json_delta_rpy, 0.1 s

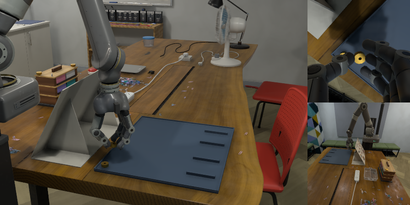R 183 -329 82, 1 0 -100, 70 -71 1, 20, tips 0 -20 174, 30 15 176, 0 23 179, -30 15 176. Base. Camera -765 -787 609, 89 30 -35, 32 -95 0

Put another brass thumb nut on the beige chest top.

{"arm": {"position": {"x": -0.1, "y": -0.1, "z": 24.4}, "grip": 0.03}}
